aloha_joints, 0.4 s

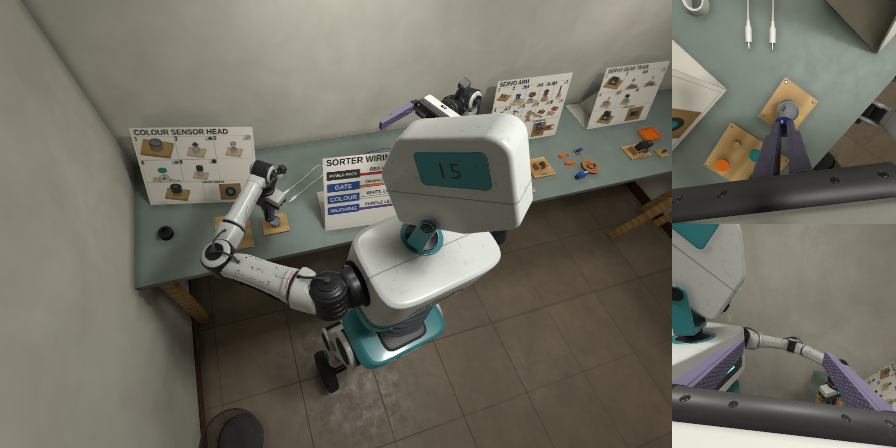R joints 55 34 -4 112 -49 82 -16, 328 -89 537, -21 98 -7, 98 20 -8, 128. L joints 69 44 -73 90 -105 92 -12, 504 249 87, 0 0 -100, -82 -57 0, 11. Torso joints 394. Base. Camera -141 393 1165, 41 -29 -86, -43 -90 10
[1.204, 0.767, -1.268, 1.573, -1.831, 1.610, -0.204, 0.08, 0.953, 0.591, -0.077, 1.963, -0.860, 1.431, -0.284, 1.00, 0.394, 0.000, 0.000, 0.000]

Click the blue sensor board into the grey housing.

[1.187, 0.729, -1.291, 1.562, -1.850, 1.576, -0.322, 0.00, 0.952, 0.591, -0.076, 1.963, -0.859, 1.432, -0.284, 1.00, 0.394, 0.000, 0.000, 0.000]
